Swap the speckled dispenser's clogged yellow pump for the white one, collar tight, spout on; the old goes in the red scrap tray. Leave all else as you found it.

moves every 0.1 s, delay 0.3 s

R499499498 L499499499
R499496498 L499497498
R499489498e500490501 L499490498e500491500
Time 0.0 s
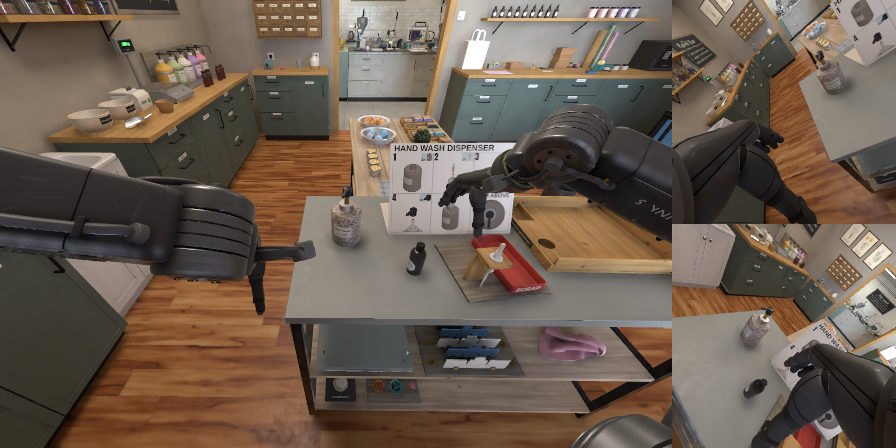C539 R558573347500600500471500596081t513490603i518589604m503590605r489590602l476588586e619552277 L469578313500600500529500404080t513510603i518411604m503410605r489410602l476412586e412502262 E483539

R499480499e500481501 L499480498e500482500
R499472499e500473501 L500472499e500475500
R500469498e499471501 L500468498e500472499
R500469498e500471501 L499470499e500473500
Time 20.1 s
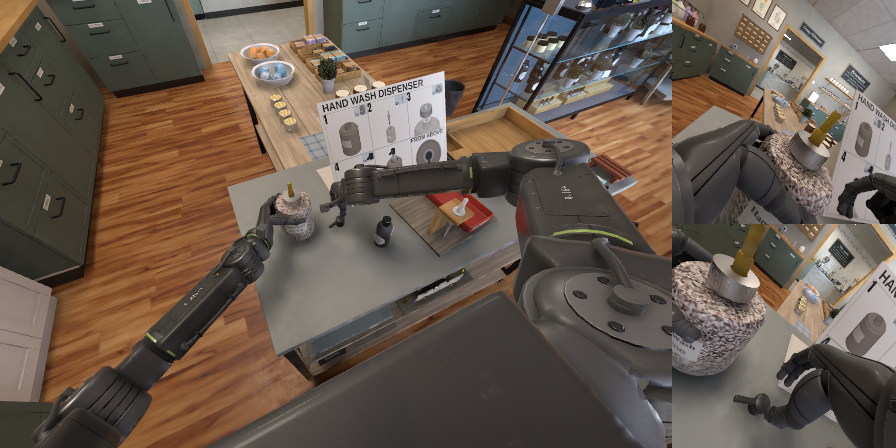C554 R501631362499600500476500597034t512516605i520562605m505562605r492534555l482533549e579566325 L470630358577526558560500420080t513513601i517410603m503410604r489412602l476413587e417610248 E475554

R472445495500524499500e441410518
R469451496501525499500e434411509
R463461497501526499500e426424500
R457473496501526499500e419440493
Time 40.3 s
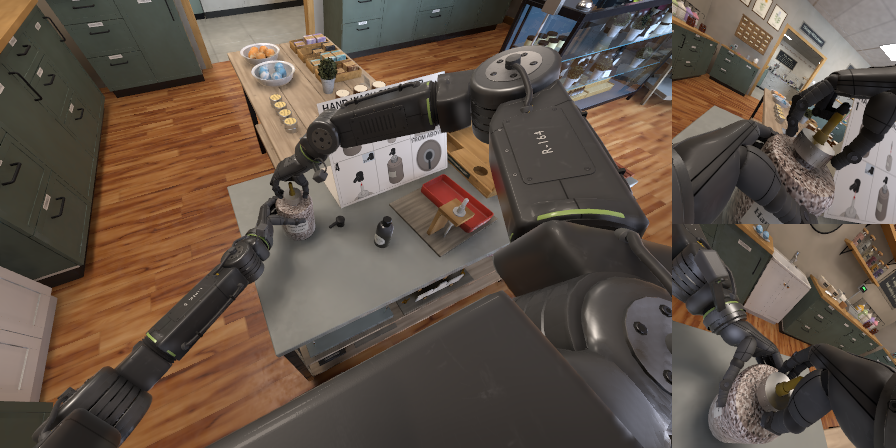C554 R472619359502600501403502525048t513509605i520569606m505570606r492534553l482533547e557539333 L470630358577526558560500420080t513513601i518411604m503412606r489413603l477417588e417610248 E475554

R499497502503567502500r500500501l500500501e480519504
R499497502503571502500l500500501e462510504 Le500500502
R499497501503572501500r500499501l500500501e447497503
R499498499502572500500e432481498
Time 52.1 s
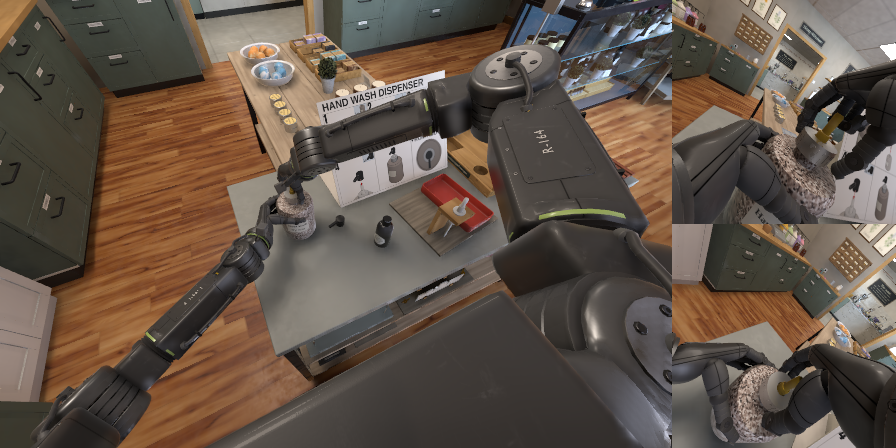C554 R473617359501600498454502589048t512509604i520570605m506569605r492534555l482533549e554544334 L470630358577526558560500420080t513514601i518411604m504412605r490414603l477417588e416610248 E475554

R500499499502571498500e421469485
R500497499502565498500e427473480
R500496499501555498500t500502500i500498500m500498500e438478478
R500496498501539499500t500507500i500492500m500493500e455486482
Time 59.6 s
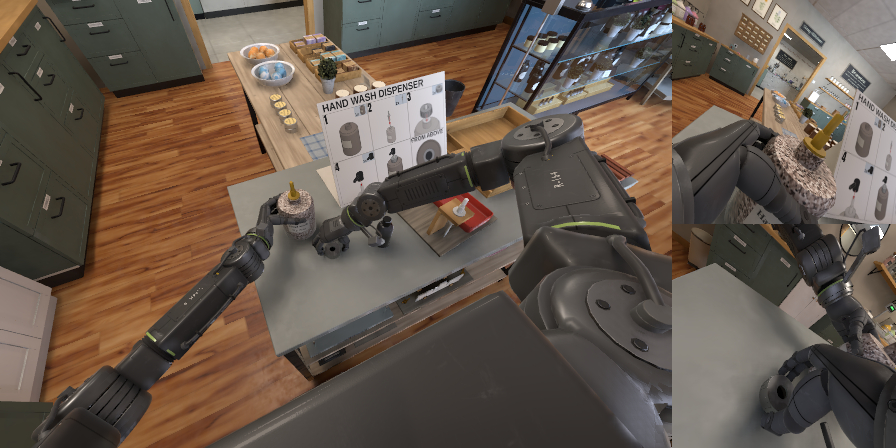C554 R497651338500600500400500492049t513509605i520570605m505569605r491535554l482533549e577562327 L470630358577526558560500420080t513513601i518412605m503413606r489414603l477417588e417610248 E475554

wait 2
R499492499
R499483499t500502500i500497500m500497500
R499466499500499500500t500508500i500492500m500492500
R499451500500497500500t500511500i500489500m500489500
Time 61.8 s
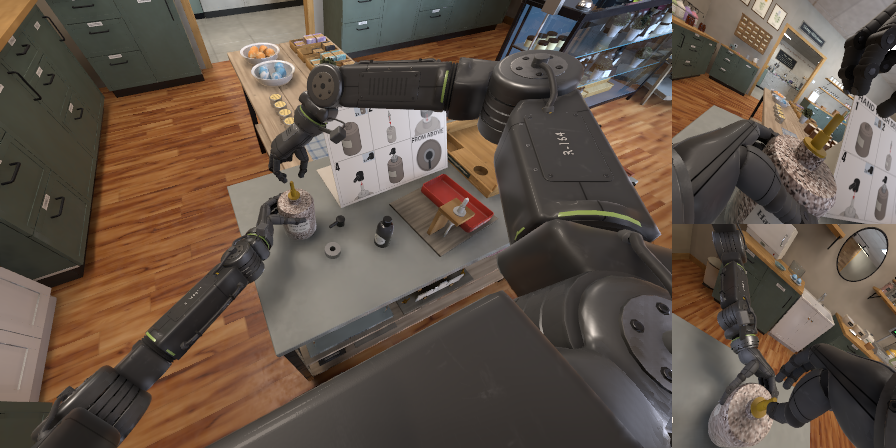C554 R473601358500600499403500475025t512521605i520558605m505558605r492533555l482533550e560545333 L470630358577526558560500420080t513513601i518412605m503413606r489414603l477417588e417610248 E475554

R500500499
hold
R500502499t500501500i500499500
R501506500
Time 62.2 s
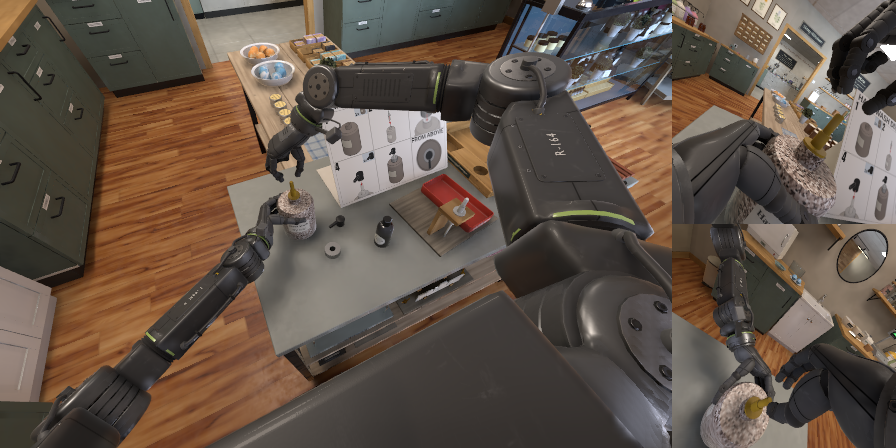C554 R472601359500600500403500474025t512521605i520558605m505558605r492533555l482533550e559545333 L470630358577526558560500420080t513513601i518412605m503413606r489414603l477417588e417610248 E475554

R501513500
R501522501500500499500
R501527500 Lt498490502i499511503m501503501r500503501
R500529500
R500525499t500505500i500496500m500496500
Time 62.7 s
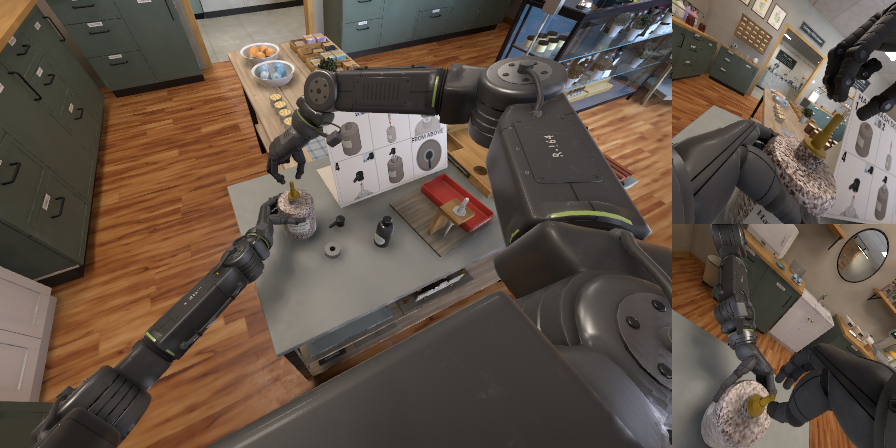C554 R472606359500600500403500474023t512521605i520557605m505558605r492533555l482533550e559547334 L470630358577526558560500420080t513513601i518412605m503413606r489414603l477417588e417610248 E475554

R500519499 Lr500501500
R500512498t500505500i500495500m500495500
Rt500505500i500495500m500495500
Rt500504500i500495500m500496500
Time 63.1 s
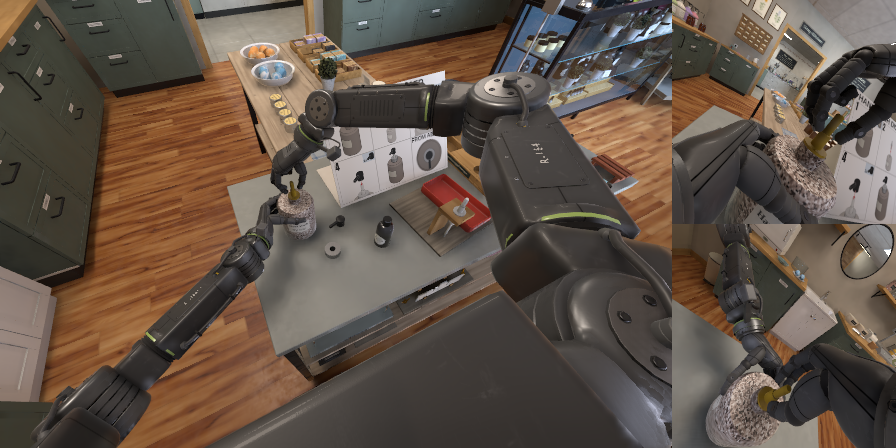C554 R472614359501600500403500474016t513525605i520554605m505554605r492533555l482533550e558552334 L470630358577526558560500420080t513514601i518412604m504413606r489415603l477417588e417610248 E475554

R500500499t500501500i500499500m501500500
Rt501506498i499497499m500498499r500500499
Rt501513495i499495498m500494497r500500498l500500498
Rt502518493i499492497m499492496r500500497l501500498
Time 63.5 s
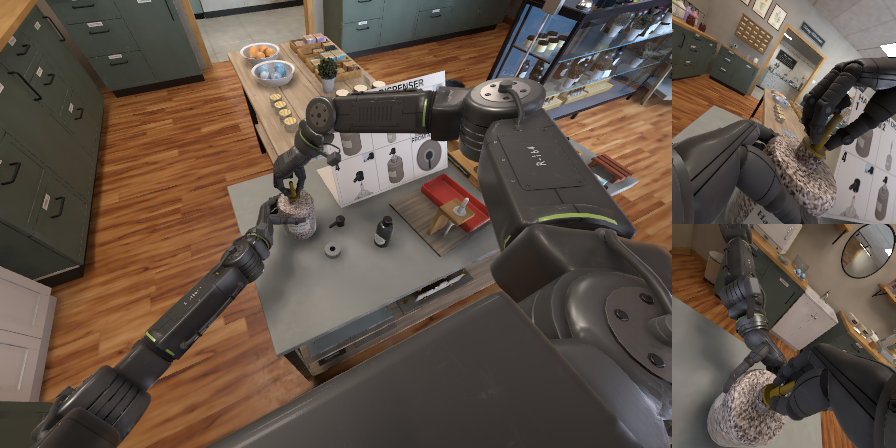C554 R472615359500600500403500474010t513528605i520550605m505551605r492533555l482533550e557553334 L470630358577526558560500420080t513514601i518411604m504413606r489415603l477417588e417610248 E475554

Rt501516494i499492497
R500498499t501512496m500494498r500500498l501501498
R500492498t501509497i499494498m500496499r500500498e500494500
R500482498r500500498l500500498e500489500
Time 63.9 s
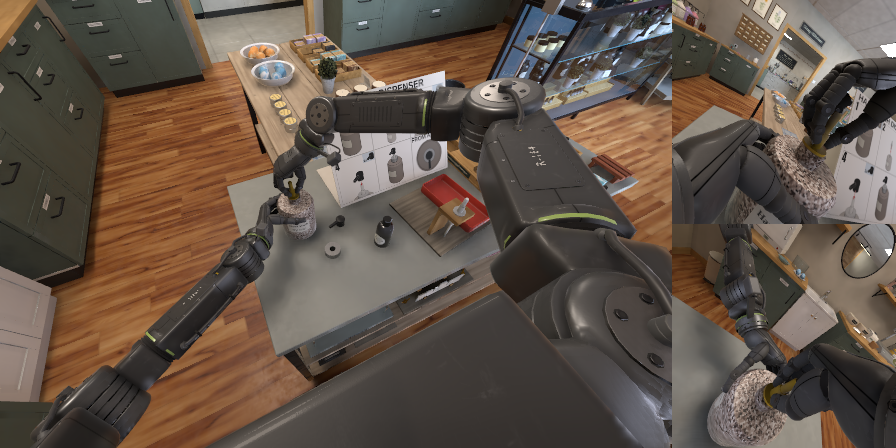C554 R472615359500600500403500474006t513531604i520550605m505550604r492533553l482533548e557553334 L470630358577526558560500420080t513514601i518411604m504413606r489415603l477417588e417610248 E475554

R500467499m500495498r500500498l500500498e501483500
R500453499r500500498e503479499
R500443499e503473498
R500439498i498494498r500501498l500501498
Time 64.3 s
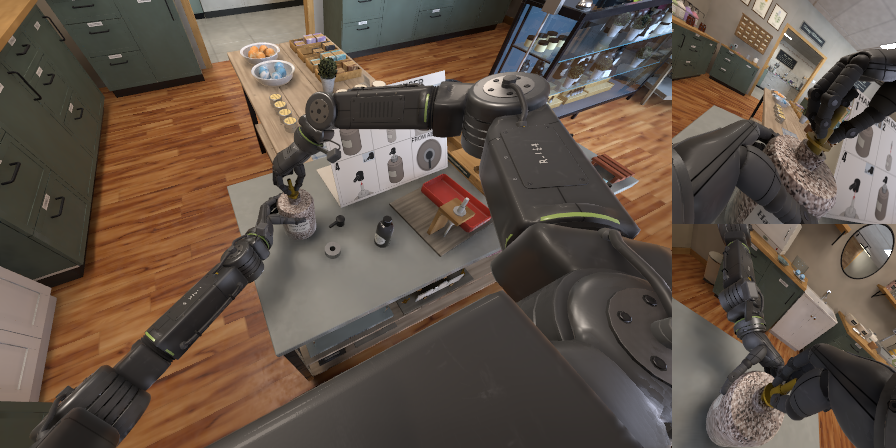C554 R472609359500600500403500474006t513531604i521549605m505550605r492533550l482533546e558550334 L470630358577526558560500420080t513514601i518412604m504413606r489415603l477417588e417610248 E475554

R501437498t501511496i498493498m500494498
R504439499t501513495i498492497m500493497
R516450501502499501500t501515495i498491497r500501499l500501499
R529462504503498501500e523487492
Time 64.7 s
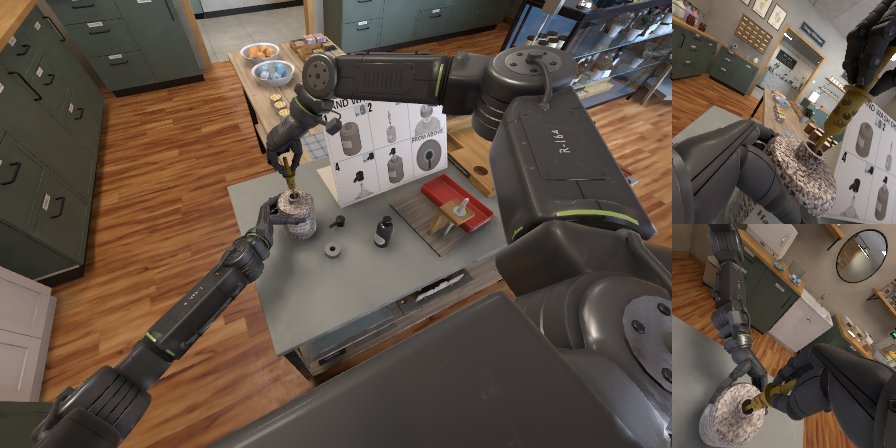C554 R472592359500600500403500475007t513531604i520550605m505550605r492534549l482534544e559541333 L470630358577526558560500420080t513514601i518411604m504413606r489415603l477417588e417610248 E475554

R547477507505498502500e536493489 Lm499503500r501502500
R559488510506497502500r500501499
R568496511506497502500
R571499512506497502500
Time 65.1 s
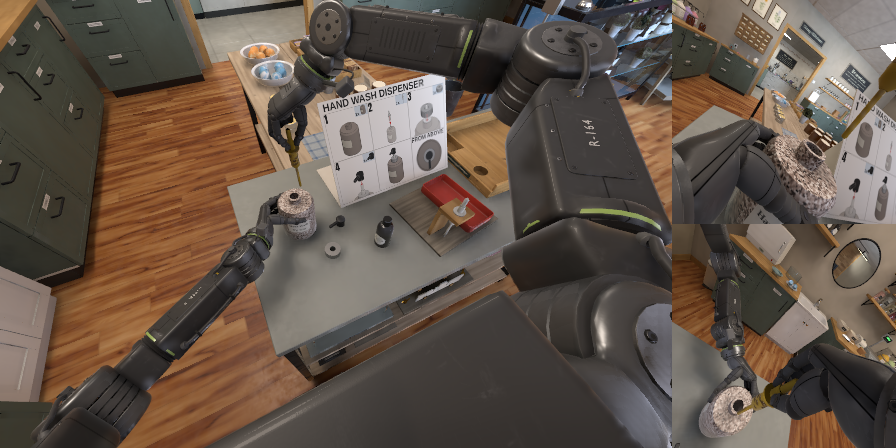C554 R480579361499600503404500473006t513531604i520549605m505550605r492535548l482535543e567536331 L470630358577526558560500420080t513514601i518412604m504413606r489415603l477417588e417610248 E475554

R572500512507497502500t501513495i499492497
R572500511507497502500e544511475
R572500511507496502500e540509474
R572500511507496502500e535508475
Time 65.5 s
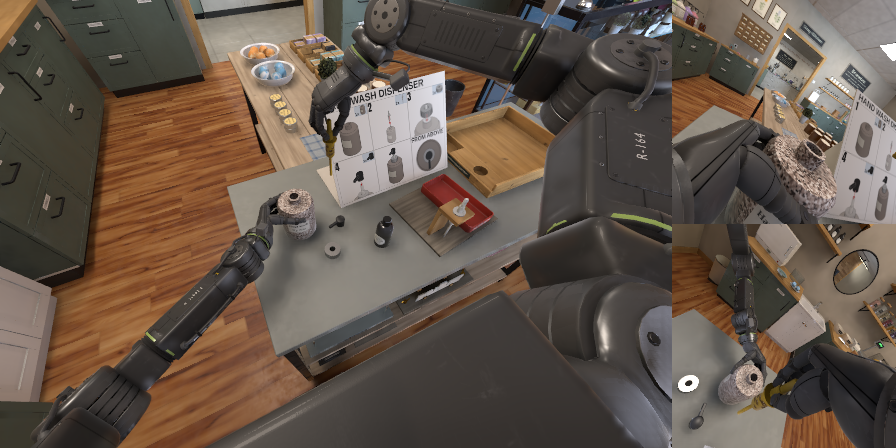C554 R502578365496599510405499470006t513531604i520549605m505550605r492536547l482535543e583539324 L470630358577526558560500420080t513514601i518411604m503413606r490415603l477417588e417610248 E475554

R572500512507496502500e531509475
R572501512507497502500e528509475
R572500512507497502500e524508477
R571500512507497502500 Lr499503501
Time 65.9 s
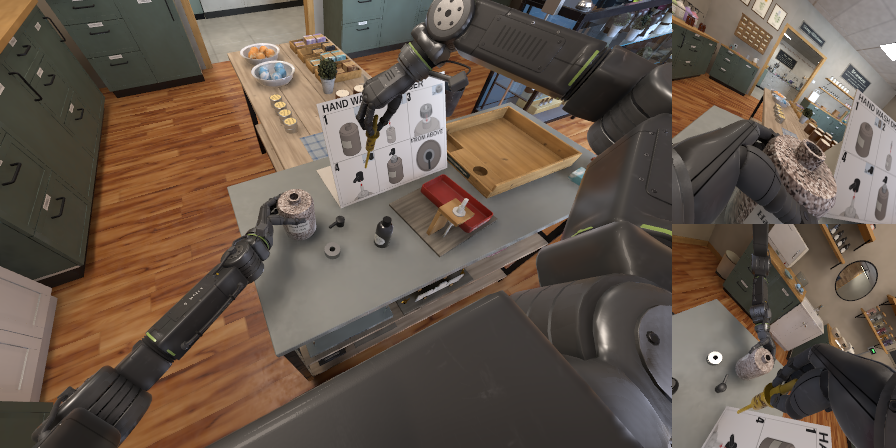C554 R525578370492598518406498466006t513531604i521549605m505550605r492536547l482535543e596543315 L470630358577526558560500420080t513514601i518411604m503413606r490415603l477417588e417610248 E475554

R564500510507497502500
R556501509506497502500e511500487 Le501500500
R551501508505498501500e507492489
R552506509506498501500e506489490 Lr500502500
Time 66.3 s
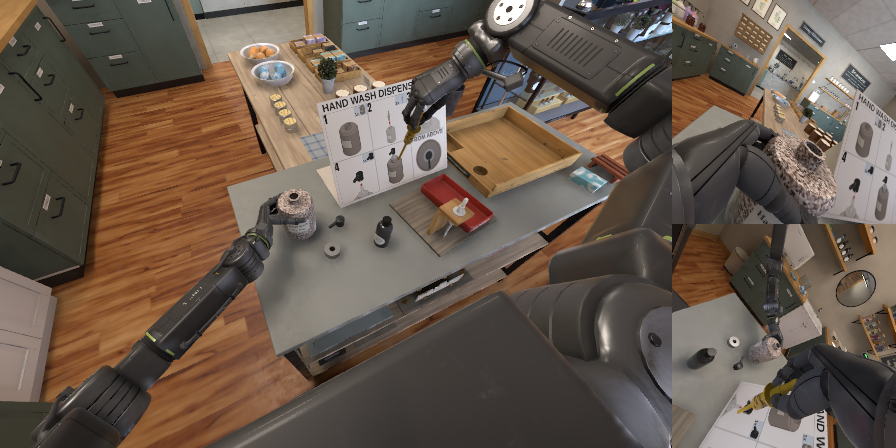C554 R547577374488596526407498463006t513531604i521549605m505550605r492536547l482535543e603545308 L470630358577526558560500420080t513514601i518412604m503413606r489415603l477417588e416610248 E475554

R556514509506497501500e504490492
R558526509507497502500e502491494
R557536509507497502500e499495499
R555543509508498502500e496499504
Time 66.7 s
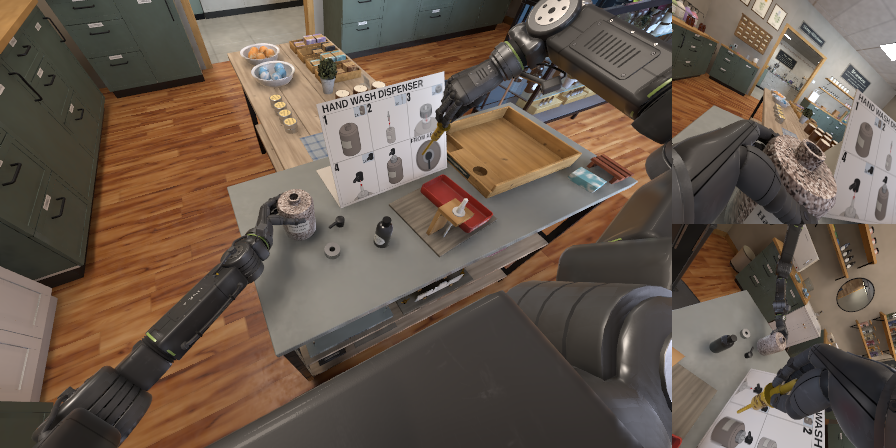C554 R564580378485594531408498460006t513531604i521549605m505550605r492536547l482535543e606543304 L470631358577526558560500420080t513514601i518412604m503413606r489415603l477417588e417610248 E475554

R552547507508498502500
R544551506508497501500
R533554504508497501500e490518516
R520550502506498501500e490519512
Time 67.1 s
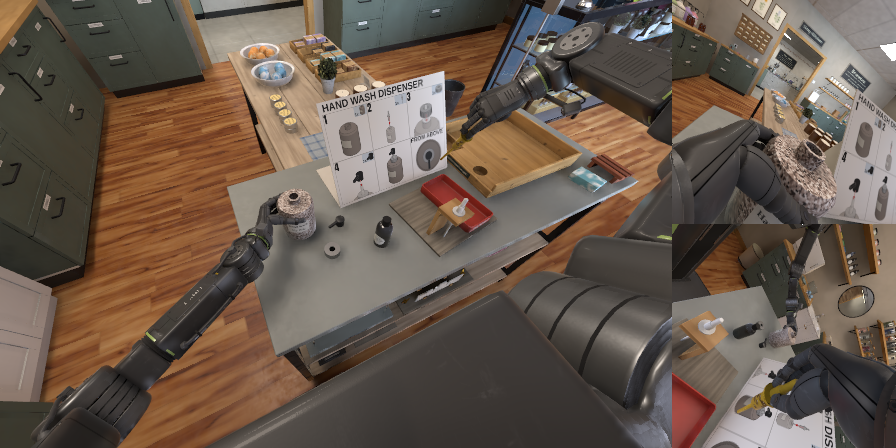C554 R582592381480591538410498457006t513531604i521549605m505550605r492536547l482535543e605542305 L470630358577526558560500420080t513514601i518412604m503413606r489415603l477417588e416610248 E475554

R510541499505499501500e494518509
R504526498503499500500e497512505
hold
Rt502510496i498494497m500495497
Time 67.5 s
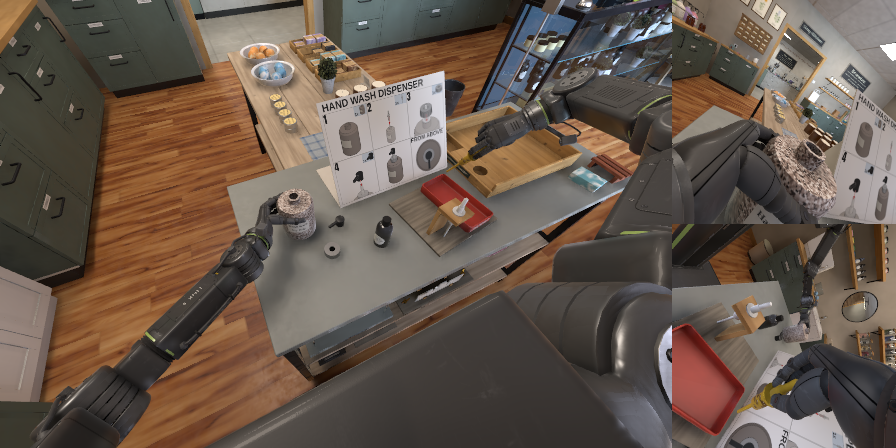C554 R590608383477587543411499454006t512531604i521549605m505550605r492536547l482535543e602548309 L470630358577526558560500420080t513514601i518412604m503413606r489415603l477417588e416610248 E475554

Rt501508497i498495498m500496498
hold
R499499498t501510497
R499502498i499494498
